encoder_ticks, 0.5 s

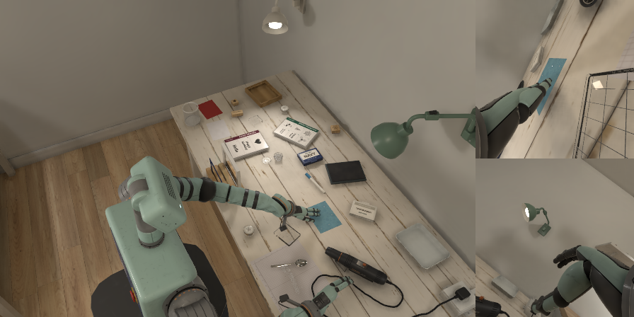R joints -4 58 -6 137 0 -47 86, 459 -296 272, 76 13 -64, 65 -6 76, 73, tips 13 -3 104, 18 82 105, 3 82 106. L joints 51 19 -50 57 31 -60 50, 615 122 -13, 7 22 -97, -97 26 -2, 26, tips 47 -87 62, 24 -122 80, 5 -129 85. Torso joints 270. Base. Camera -5 -670 1462, 28 61 -74, 88 -48 -6
2005,2708,1982,3612,2046,1512,3026,73,13,-3,104,18,82,105,3,82,106,2623,2266,1480,2702,2397,1370,2622,26,47,-87,62,24,-122,80,5,-129,85,270,0,0,2048

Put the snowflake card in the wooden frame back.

2008,2709,1981,3611,2048,1510,3026,73,12,-3,105,18,82,105,3,82,106,2534,2400,1491,2870,2441,1338,2626,11,47,-87,62,22,-114,88,3,-125,90,270,0,0,2048
